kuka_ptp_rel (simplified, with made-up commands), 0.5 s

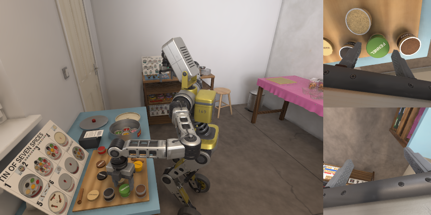R joints 141 72 -108 111 -64 114 -107, 330 -340 1077, 0 0 -100, 52 85 0, 110. L joints 94 121 -92 101 -92 92 -104, 177 607 870, 0 1 -100, -99 -11 0, 66. Torso joints 327. Base. Camera -204 1027 1508, 36 -83 -43, -92 -38 -4

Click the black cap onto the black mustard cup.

R: PTP_REL {A1 -0.07, A2 0.04, A3 -0.05, A4 0.11, A5 -0.07, A6 -0.11, A7 0.03}
L: PTP_REL {A1 1.37, A2 -12.94, A3 3.41, A4 -3.80, A5 0.87, A6 4.90, A7 19.90}
SET_torso({t1 0.9})
